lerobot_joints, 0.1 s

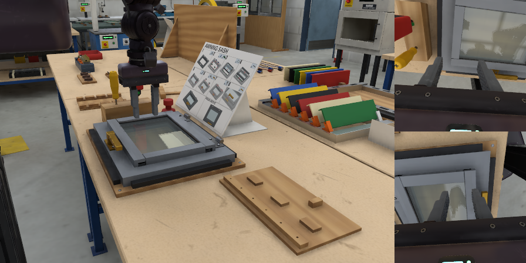R joints 97 21 -112 129 -71 -7 105, 289 -54 182, 0 0 -100, -100 0 0, 38. L joints 116 64 -114 131 -82 7 -23, 363 247 267, 0 0 -100, 2 -100 0, 58. Torso joints 880. Base. Camera 60 -838 452, 40 84 -37, 90 -43 0
{"right_j1.pos": 97.5, "right_j2.pos": 21.2, "right_j3.pos": -111.5, "right_j4.pos": 129.2, "right_j5.pos": -70.7, "right_j6.pos": -6.5, "right_j7.pos": 105.4, "right_grip.pos": 34, "left_j1.pos": 115.7, "left_j2.pos": 64.0, "left_j3.pos": -114.2, "left_j4.pos": 131.0, "left_j5.pos": -82.3, "left_j6.pos": 7.4, "left_j7.pos": -23.5, "left_grip.pos": 53, "t1.pos": 880.2, "forward.pos": 0.0, "left.pos": 0.0, "turn_left.pos": 0.0}

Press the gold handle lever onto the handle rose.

{"right_j1.pos": 99.9, "right_j2.pos": 30.2, "right_j3.pos": -112.6, "right_j4.pos": 131.6, "right_j5.pos": -71.2, "right_j6.pos": -5.2, "right_j7.pos": 98.7, "right_grip.pos": 34, "left_j1.pos": 115.7, "left_j2.pos": 64.1, "left_j3.pos": -114.3, "left_j4.pos": 130.9, "left_j5.pos": -82.3, "left_j6.pos": 7.3, "left_j7.pos": -23.7, "left_grip.pos": 53, "t1.pos": 880.2, "forward.pos": -0.1, "left.pos": 0.0, "turn_left.pos": 0.0}
